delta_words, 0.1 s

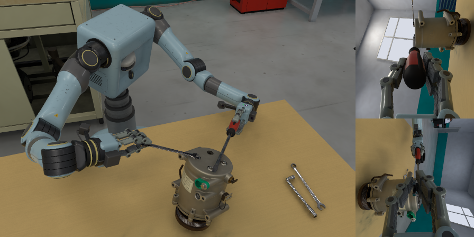R -85 567 559, 74 34 58, 26 -94 21, 5. L 201 669 739, -44 -27 -86, -12 96 -24, 30. Camera 824, 1 65 76, 100 -1 0

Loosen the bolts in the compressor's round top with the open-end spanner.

R right 1 down 2 away 4 tipaway 0 close 5 L left 2 cw 1 close 29
